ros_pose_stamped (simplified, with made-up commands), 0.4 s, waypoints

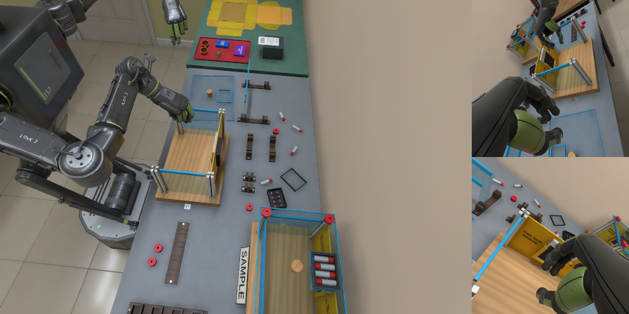R 467 10 230, 3 1 -100, 100 -4 3, 25, tips 15 27 124, 24 66 125, 6 67 125, -10 40 66, -21 39 60. L 387 337 314, 4 -8 -100, -42 90 -9, 16, tips 15 -31 124, 24 -63 125, 6 -62 125, -10 -40 66, -22 -39 60. Base. Camera 696 -568 892, -3 55 -83, 100 9 3
right_pose: {position: {x: 0.4671, y: 0.0100, z: 0.2303}, orientation: {x: 0.721, y: 0.693, z: 0.013, w: 0.006}}
right_gripper: {position: 0.0246}
right_thumb: {thumb_x: 0.0151, thumb_y: 0.0268, thumb_z: 0.1245}
right_index: {index_x: 0.0238, index_y: 0.0662, index_z: 0.1251}
right_middle: {middle_x: 0.0064, middle_y: 0.0666, middle_z: 0.1255}
right_ring: {ring_x: -0.0098, ring_y: 0.0402, ring_z: 0.0660}
right_little: {little_x: -0.0210, little_y: 0.0394, little_z: 0.0597}
left_pose: {position: {x: 0.3866, y: 0.3374, z: 0.3139}, orientation: {x: -0.216, y: 0.975, z: -0.045, w: 0.013}}
left_gripper: {position: 0.0160}
left_thumb: {thumb_x: 0.0148, thumb_y: -0.0313, thumb_z: 0.1241}
left_index: {index_x: 0.0237, index_y: -0.0625, index_z: 0.1251}
left_middle: {middle_x: 0.0061, middle_y: -0.0622, middle_z: 0.1247}
left_ring: {ring_x: -0.0098, ring_y: -0.0399, ring_z: 0.0659}
left_little: {little_x: -0.0215, little_y: -0.0388, little_z: 0.0598}
base: {forward: 0.0000, left: 0.0000, turn_left: 0.000}

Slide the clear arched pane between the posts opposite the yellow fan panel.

right_pose: {position: {x: 0.4767, y: 0.0062, z: 0.2256}, orientation: {x: 0.724, y: 0.690, z: 0.010, w: 0.003}}
right_gripper: {position: 0.0247}
right_thumb: {thumb_x: 0.0152, thumb_y: 0.0261, thumb_z: 0.1244}
right_middle: {middle_x: 0.0064, middle_y: 0.0667, middle_z: 0.1255}
right_ring: {ring_x: -0.0098, ring_y: 0.0401, ring_z: 0.0659}
right_little: {little_x: -0.0207, little_y: 0.0395, little_z: 0.0598}
left_pose: {position: {x: 0.3968, y: 0.3334, z: 0.3112}, orientation: {x: -0.220, y: 0.974, z: -0.044, w: 0.010}}
left_gripper: {position: 0.0166}
left_thumb: {thumb_x: 0.0149, thumb_y: -0.0306, thumb_z: 0.1241}
left_index: {index_x: 0.0244, index_y: -0.0632, index_z: 0.1252}
left_middle: {middle_x: 0.0061, middle_y: -0.0621, middle_z: 0.1248}
left_ring: {ring_x: -0.0099, ring_y: -0.0399, ring_z: 0.0658}
left_little: {little_x: -0.0213, little_y: -0.0387, little_z: 0.0598}
base: {forward: -0.0035, left: 0.0016, turn_left: -0.001}
